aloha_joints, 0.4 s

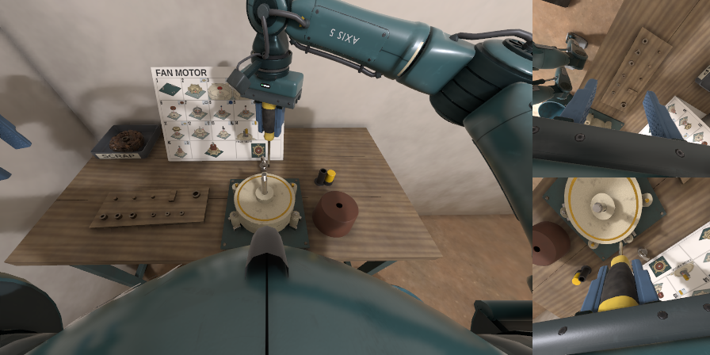R joints 96 13 -80 84 -85 101 96, 468 -7 236, 1 0 -100, 41 91 1, 29. L joints 137 86 -105 119 -71 115 -33, 311 390 298, 1 0 -100, 94 34 1, 62. Torso joints 389. Base. Head 0 50. Camera 106 0 492, 64 0 -77, 0 -100 0
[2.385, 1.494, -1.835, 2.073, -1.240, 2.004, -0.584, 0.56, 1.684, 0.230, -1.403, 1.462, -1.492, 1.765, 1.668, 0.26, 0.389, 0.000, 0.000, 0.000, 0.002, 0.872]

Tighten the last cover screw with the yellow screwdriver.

[2.385, 1.493, -1.835, 2.074, -1.240, 2.004, -0.583, 0.56, 1.666, 0.283, -1.374, 1.566, -1.492, 1.767, 1.090, 0.00, 0.389, 0.000, 0.000, 0.000, 0.002, 0.872]
